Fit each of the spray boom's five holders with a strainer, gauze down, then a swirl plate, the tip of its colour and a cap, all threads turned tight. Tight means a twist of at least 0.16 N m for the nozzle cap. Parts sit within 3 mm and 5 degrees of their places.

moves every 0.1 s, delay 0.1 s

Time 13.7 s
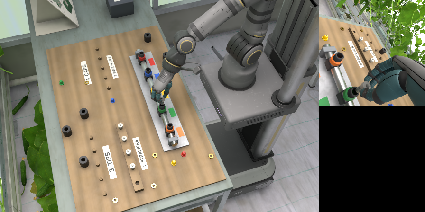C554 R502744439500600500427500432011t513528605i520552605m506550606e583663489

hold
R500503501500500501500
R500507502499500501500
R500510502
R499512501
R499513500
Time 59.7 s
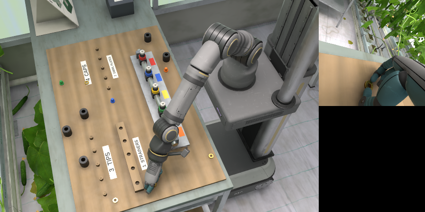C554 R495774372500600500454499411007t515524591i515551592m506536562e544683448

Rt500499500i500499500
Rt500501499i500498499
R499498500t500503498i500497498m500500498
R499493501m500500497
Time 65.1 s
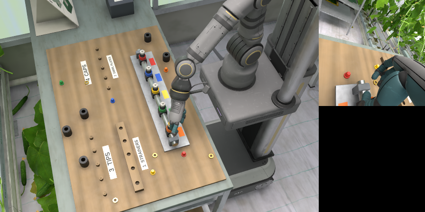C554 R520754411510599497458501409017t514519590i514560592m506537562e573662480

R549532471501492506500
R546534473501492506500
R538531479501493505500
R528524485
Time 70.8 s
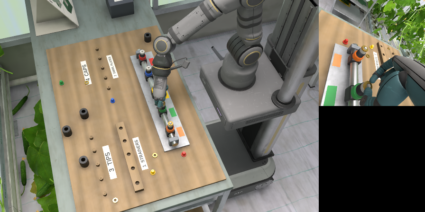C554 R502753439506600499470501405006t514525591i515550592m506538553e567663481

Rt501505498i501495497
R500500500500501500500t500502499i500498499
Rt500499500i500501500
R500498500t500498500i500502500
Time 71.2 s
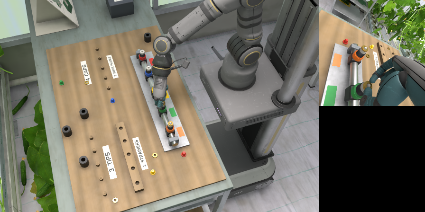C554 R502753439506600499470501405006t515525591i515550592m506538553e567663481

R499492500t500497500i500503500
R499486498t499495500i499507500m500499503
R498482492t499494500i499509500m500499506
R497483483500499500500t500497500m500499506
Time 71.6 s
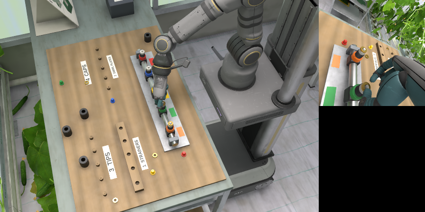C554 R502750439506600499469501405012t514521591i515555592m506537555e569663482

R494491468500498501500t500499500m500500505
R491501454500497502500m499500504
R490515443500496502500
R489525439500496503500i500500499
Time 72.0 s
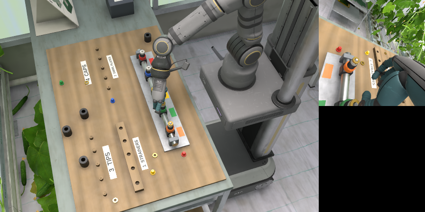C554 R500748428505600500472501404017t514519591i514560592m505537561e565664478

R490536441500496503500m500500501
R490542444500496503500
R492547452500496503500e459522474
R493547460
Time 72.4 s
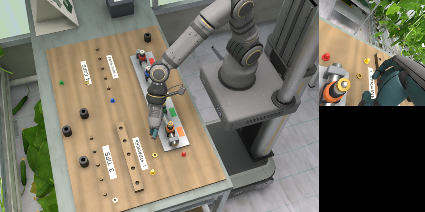C554 R497759408503600500476501403016t514519591i514560591m505537562e551669468

R495539473499498502500
R497529483
R498516493
R499507497
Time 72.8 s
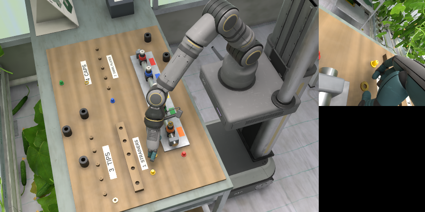C554 R496772399501600500479500402016t514519591i514560591m505537562e543675464

hold
hold
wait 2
R499502501t501505500i501495500
R499505501500499501500
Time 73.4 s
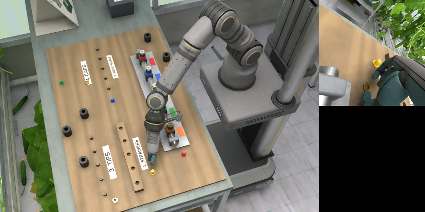C554 R496773398500600500479500402015t514520591i514559591m505537562e543675464

hold
Ri500496501
Rt500501500i500496501
Rt500501500i500495500
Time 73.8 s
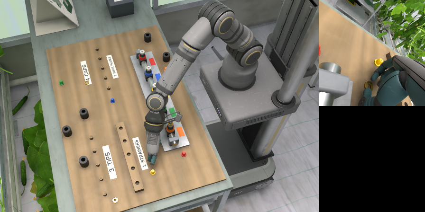C554 R495774398499600500480500402009t515524591i515554592m505537562e542676464

Rt500502500i501494500
Rt500503500i501494500
Rt500499499i500499499
R500499501t500502499i500498498m500500499
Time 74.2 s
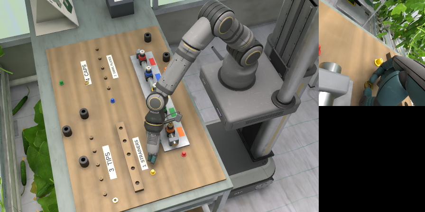C554 R495774398499600500480500402006t515525591i515550593m505537562e542676464

R500494502t500503498i500497497m500500497
R500485504t500504499
R499472512500500499500t501505498i501496498m500500497
R499461523500500498500t501506498i501495498m500500497
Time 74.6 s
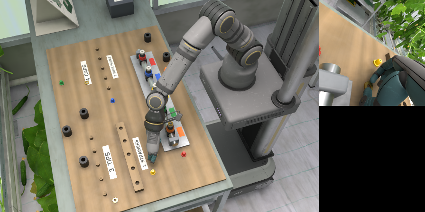C554 R496772399499600500480500402006t514525591i515550591m505537560e544674465

R500456537500500497500i501494498
R500455549500500496500t501507497m500500497
R500458558500500495500
R500462563500500495500
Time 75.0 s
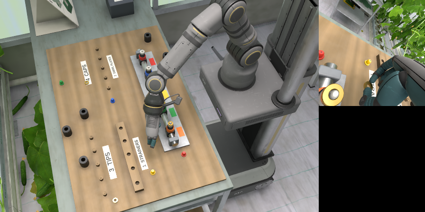C554 R495756413503600500480500402005t515525591i515550592m505537556e554667473

R500468566501500494500i501493497m500500498
R500473568501500494500
R500479570501500494500
R500486571500500495500t500507497m500501498
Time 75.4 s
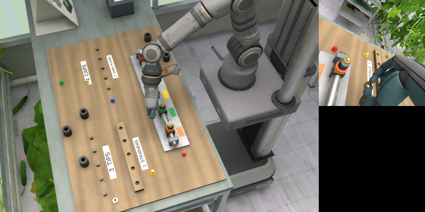C554 R495747432508600500479502402005t515525591i515550592m505537554e561664479

R500496568500500496500
R500505561500500496500
R499511546
R499512531
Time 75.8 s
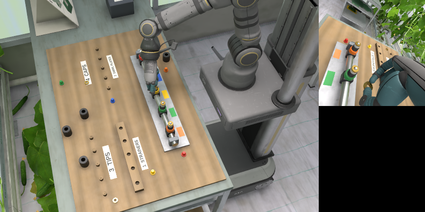C554 R495746456513599499479502402006t515525591i515550592m505538553e561664483

R499509516
hold
hold
hold
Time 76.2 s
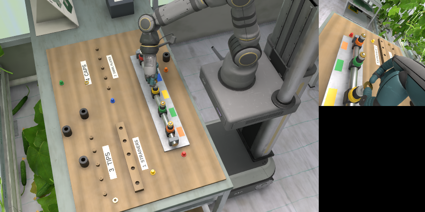C554 R495748460514599500479503402006t515525591i515550592m505538553e560665483

hold
R500503500499500502500
R500506500498500504500
R501509500
R500509500
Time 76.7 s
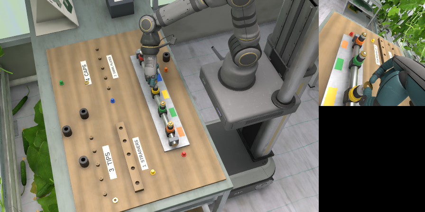C554 R495750460511599498479501402006t515525591i515550592m505538553e560664483

R500508500
R499506500
R500505500
hold
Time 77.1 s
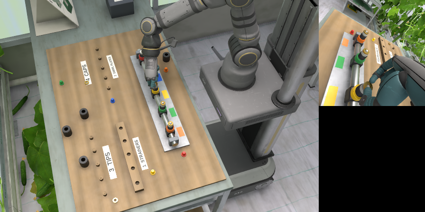C554 R495752460510599498479500402006t515525591i515550592m505538553e559665483

hold
hold
hold
Rt500504499i501496498
R499500500499501500500t500499500i500499500
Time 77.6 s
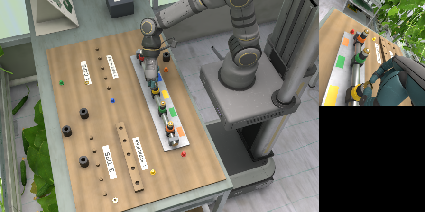C554 R495753460510599498479500402006t515525591i515550592m505538553e559665483

Ri500501500
R499498500t500498500i500502500
R499494500t500497500i500504500
R499488498t499493500i499509500m500499504
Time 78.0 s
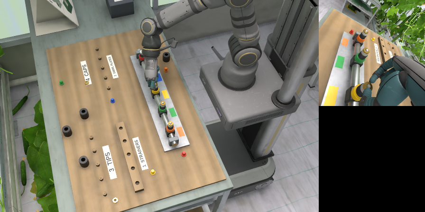C554 R495752460510599497478499402010t515522591i515552592m505538553e559665483

R496485489500501500500i499509499m500498506
R493484478501502500500t499498499m500499506
R487487462501504501500m500500505
R483491448501506501500t500501500m500501504
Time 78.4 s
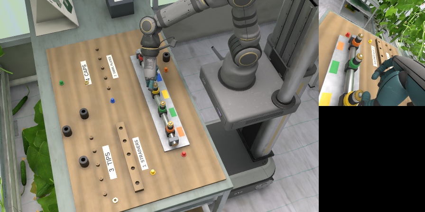C554 R494747454510599498477500403017t514519590i514560591m505536559e561664482

R480497439500508502500
R479502435500509502500m500500502
R479505434500510502500
R478507433500510502500
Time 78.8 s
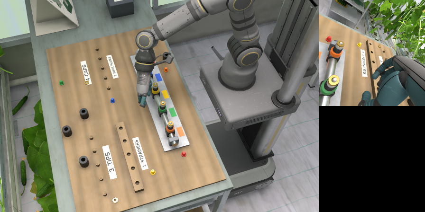C554 R487747433508600498467501405017t514519591i514560591m505536562e556666478

R478510433500511503500
R478512434500511503500
R479514434501511503500
R479515435501511503500
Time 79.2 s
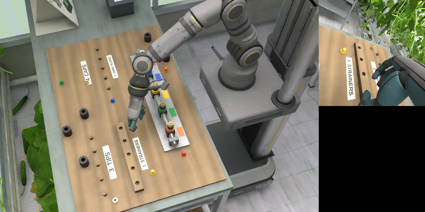C554 R480751411506600498456501410017t514519591i514560591m505536562e549670470

R479517435501512503500e482524457
R479519436501511503500e484529453
R479521436501511502500e487534450
R479523437501510502500e488541450
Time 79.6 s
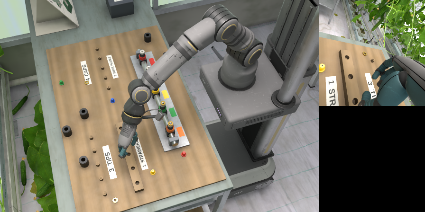C554 R474757389503600499445501416017t514519591i514560591m505536562e543679455

R479526438501510502500
R480528440501509503500
R481530445500508503500
R484530452500506502500
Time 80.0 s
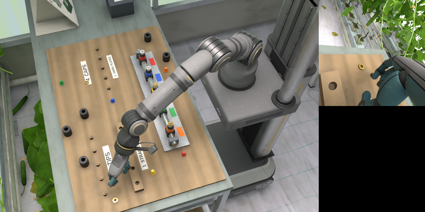C554 R467766369502600501436501423017t514519591i514560591m505536562e539697439

R489526464500504502500
R492520477500503501500
R496511488
hold
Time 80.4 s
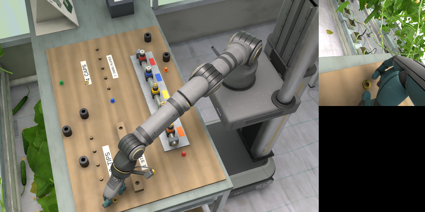C554 R464773358501600501433501426017t514519591i514560591m505536562e535714434

hold
hold
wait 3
R500499502
hold
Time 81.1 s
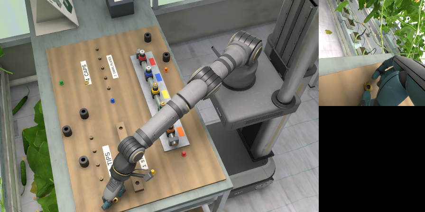C554 R464773358500600500433501426017t514519591i514560591m505536562e535715433

hold
hold
R499501501t500503500i500497500
R499503500t500505500i500495500
hold
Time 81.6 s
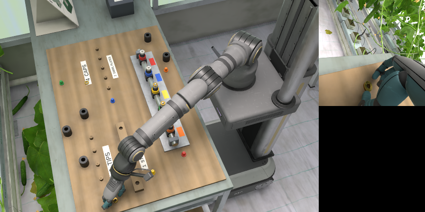C554 R464774358500600500433500426015t514520591i514559591m505536562e535715433

Ri501495500
R499500501i501495500
Rt501501500i501495500
Rt500502500i500495500
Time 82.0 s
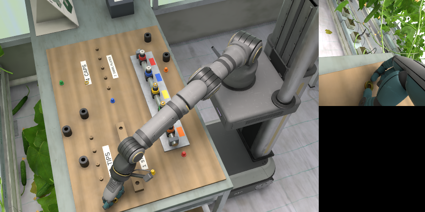C554 R464774358500600500433501426008t514524591i515552592m505536562e535716433

Rt500503500i500495500
Rt500500499i500499499
R500499501t500502498i500497498m500500498
R500495502i501497498m500500497
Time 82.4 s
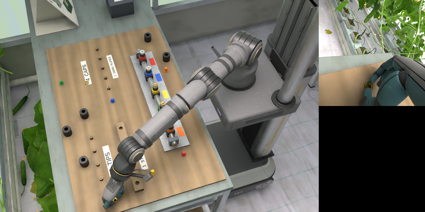C554 R464774358500600500433500426007t514524591i515551592m505536562e535716434

R501490504t501504499i501496499
R502484513t501504499i501496498m500500497
R505480525499500500500t500502500i500497499m500500497
R508476542
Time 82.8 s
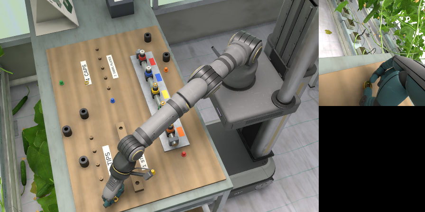C554 R464771360500600500433500426005t515525590i516550591m505536559e537708435

R511475555499500499500t500503499
R514475564m500501499
R515477568499499498500t500504498m500501499
R515479569499499497500i501496498m500501498
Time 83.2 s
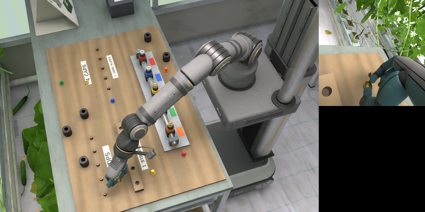C554 R468763377501600499433499426006t515525591i515550592m505537556e541686446

R514480570t500505498m500500498
R514481570500500497500i501495497m500500498
R514482571499500497500t500506497i501494497m500500498
R514484571499500496500e522475539
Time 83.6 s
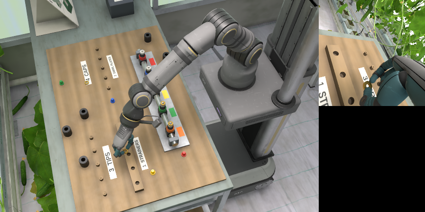C554 R472757400503600497433500425006t514525591i515550592m505537554e546673462

R514485571499500496500t500507497i501493497
R514486571499500496500
R513487571
R513488572499500497500
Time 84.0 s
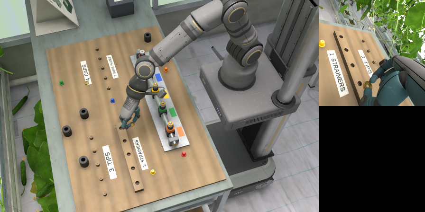C554 R477752423506600496433501425006t514525591i515550592m505537553e554667474

R513489572499500497500
R514491572499500497500
R513493572499500497500
R514495572499500497500
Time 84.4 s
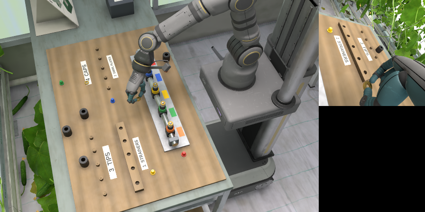C554 R482748447509599494434502425006t514525591i515550592m505537553e561664481

R513496572499500497500
R513499568
R512502562499500498500
R509503548
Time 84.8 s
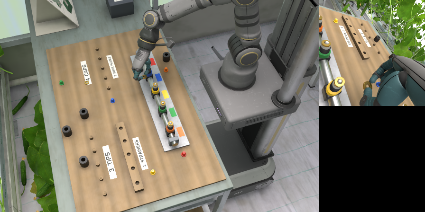C554 R486747470511599493434502425006t514525591i515550592m505537553e564663485

R506504534t501506498i501494497
R502502518t501504498i501496498
R501502508501500499500m500500501
Rm500500502
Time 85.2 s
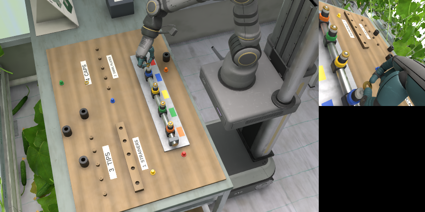C554 R488748481512599492434502425006t515525591i515550592m505537553e562664486

hold
Rt500503499m500500502
hold
hold
